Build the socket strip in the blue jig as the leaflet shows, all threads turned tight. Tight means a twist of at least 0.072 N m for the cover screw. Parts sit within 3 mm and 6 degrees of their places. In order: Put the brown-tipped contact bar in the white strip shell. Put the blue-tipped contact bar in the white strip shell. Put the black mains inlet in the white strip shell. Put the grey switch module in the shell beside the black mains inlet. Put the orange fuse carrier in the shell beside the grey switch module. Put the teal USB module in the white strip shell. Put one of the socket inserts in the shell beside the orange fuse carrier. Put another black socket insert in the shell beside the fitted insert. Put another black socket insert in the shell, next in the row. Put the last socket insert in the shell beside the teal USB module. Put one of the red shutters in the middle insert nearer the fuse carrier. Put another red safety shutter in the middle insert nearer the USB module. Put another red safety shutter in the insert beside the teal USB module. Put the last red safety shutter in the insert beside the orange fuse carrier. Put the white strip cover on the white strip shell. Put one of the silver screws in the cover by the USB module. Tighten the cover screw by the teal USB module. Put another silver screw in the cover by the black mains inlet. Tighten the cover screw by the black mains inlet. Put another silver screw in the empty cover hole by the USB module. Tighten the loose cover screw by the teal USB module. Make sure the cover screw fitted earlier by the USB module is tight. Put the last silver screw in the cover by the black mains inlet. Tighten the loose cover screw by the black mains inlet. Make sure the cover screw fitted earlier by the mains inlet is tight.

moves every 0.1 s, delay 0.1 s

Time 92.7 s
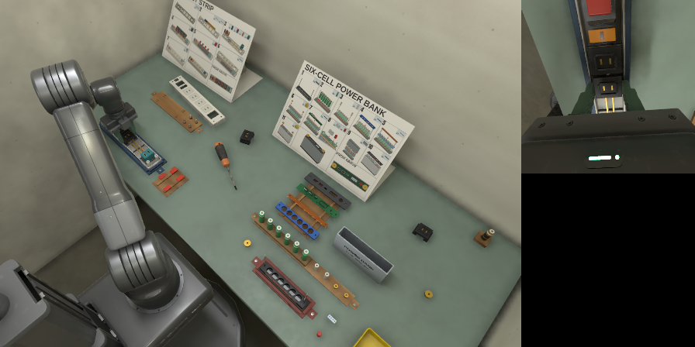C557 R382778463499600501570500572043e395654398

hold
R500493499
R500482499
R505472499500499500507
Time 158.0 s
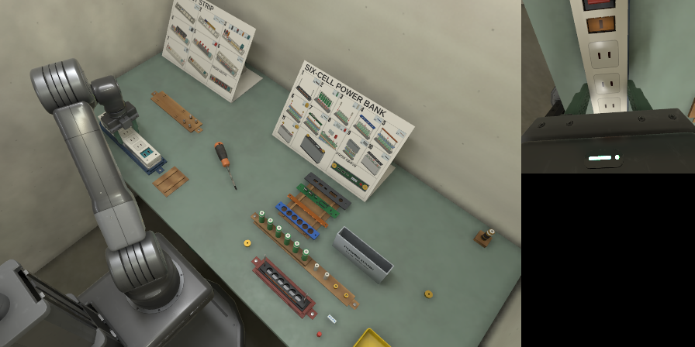C557 R384776461500600500570500572058e396651396

R500504499
R500502499
hold
hold
R500497499
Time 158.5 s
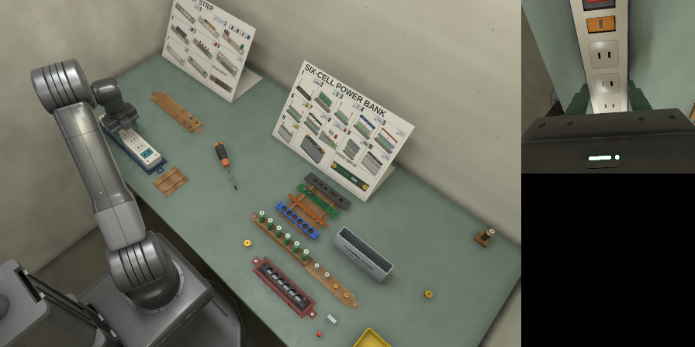C557 R384777461500600500570500572058e396652397

R500492499
hold
R500496499500499500500
hold
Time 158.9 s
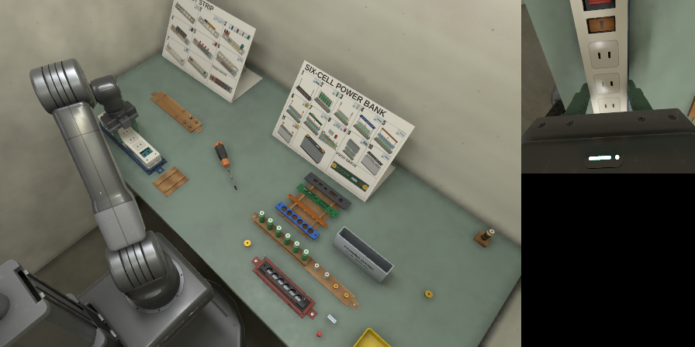C557 R384775461500600500570500572058e396651396

R500500499
R501502499
R501504499
R501505499
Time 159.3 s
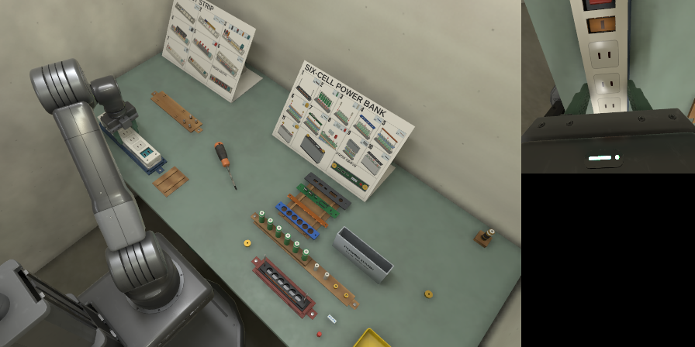C557 R384776461500600500569500572058e396651396

R500505499
hold
hold
hold
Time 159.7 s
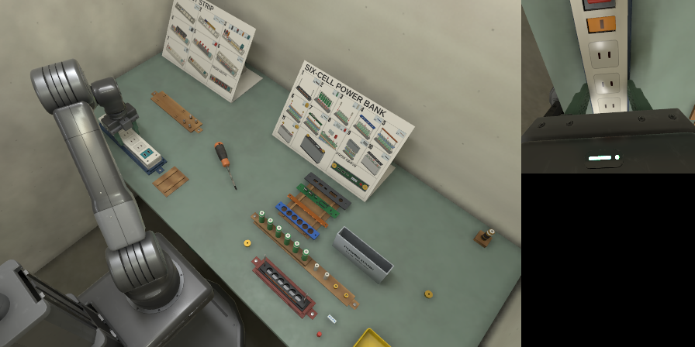C557 R384777461501600499569500572058e395652397

hold
R500501499501500501510
hold
hold
hold
